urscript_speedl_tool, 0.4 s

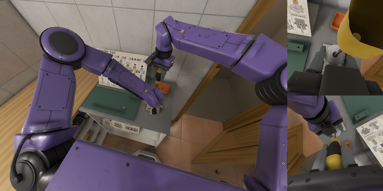R 82 355 378, 0 100 0, -83 0 56, 30. L 80 511 378, 17 74 65, 97 0 -26, 47. Base. Head 14 54. Camera 662, 0 81 58, 100 0 0

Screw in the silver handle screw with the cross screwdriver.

speedl(in_tool([0.000, 0.003, 0.006, 0.00, 0.00, 2.09]), a=5) # right
rq_move(200) # right
speedl(in_tool([0.000, 0.000, 0.000, 0.00, 0.00, 0.00]), a=5) # left
rq_move(157) # left
set_base([0.000, 0.000, 0.000])
set_head([0.00, 0.00])
